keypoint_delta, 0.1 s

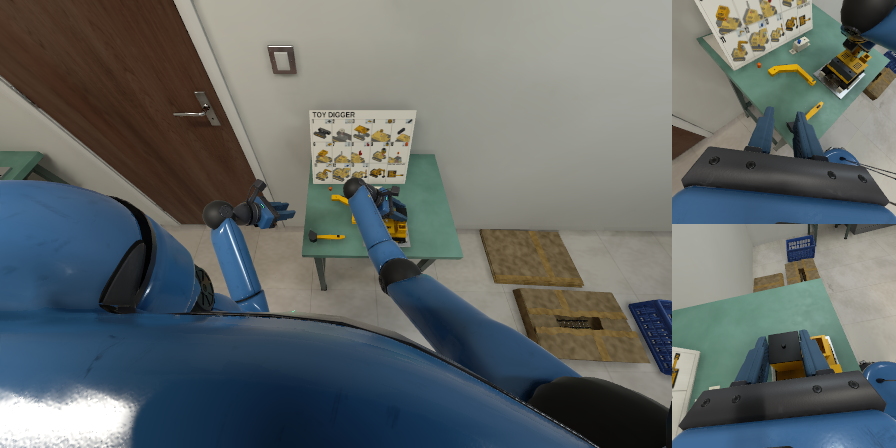R 242 698 446, 82 58 -3, -3 0 -100, 43. L -160 622 406, 59 64 48, 63 0 -77, 29. Base. Camera 805, 0 87 49, 100 0 0

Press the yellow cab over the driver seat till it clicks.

R500501501501500489501499510 L500500500 B500500500
